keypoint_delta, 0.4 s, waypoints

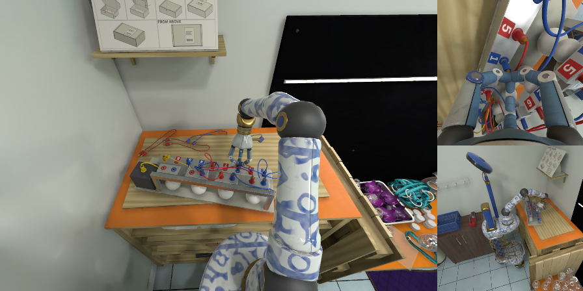R 91 618 487, -9 93 -36, -21 -37 -90, 0, tips 0 -4 134, 6 5 135, -7 4 135. Base. Head -3 46. Camera 1597, 0 72 70, 100 0 0

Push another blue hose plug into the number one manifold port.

R500504499499500500499500500t500509493i487491489m514492489 B500500500 E500501
